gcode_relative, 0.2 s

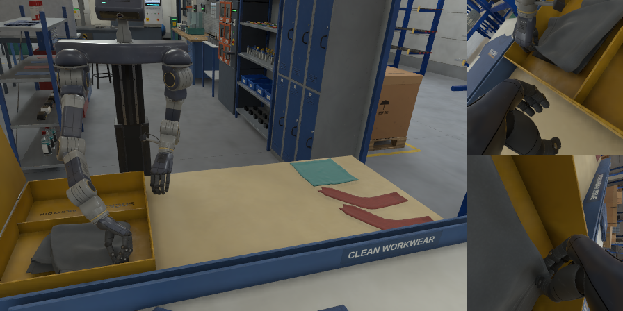R 683 -81 51, 54 -13 -83, 0 99 -15, 0, tips 16 41 123, 22 57 127, 5 56 126, -13 48 122, -28 50 109. L 381 82 123, 0 0 -100, -91 42 0, 50, tips 15 -15 124, 21 -79 125, 4 -79 126, -12 -80 122, -28 -81 110. Base. Camera 1591 -4 809, -87 28 -41, 29 96 4

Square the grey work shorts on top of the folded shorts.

T1 G91 G1 X-2.6 Y8.5 Z-0.8 A-1.4 B0.0 C0.2 S0.0
